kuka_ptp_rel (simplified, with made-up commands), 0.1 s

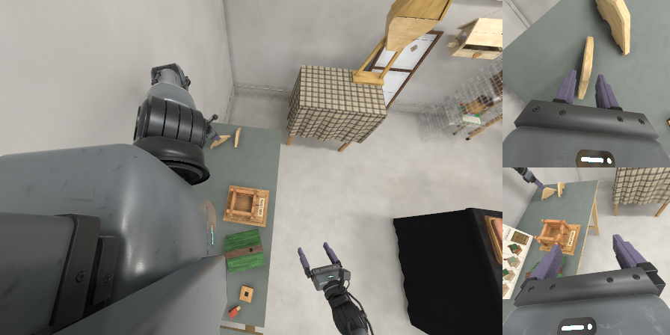R joints 37 42 -65 97 -49 9 -148, 396 -29 334, -8 81 -58, 100 6 -5, 94. L joints -36 65 -54 60 22 4 -72, 7 672 93, 30 17 -94, 49 -87 0, 38. Torso joints 756. Base. Camera 166 56 1043, 4 36 -93, 99 -11 0

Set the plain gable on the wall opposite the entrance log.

L: PTP_REL {A1 1.32, A2 -1.21, A3 -0.13, A4 -1.89, A5 -0.82, A6 0.83, A7 -0.50}
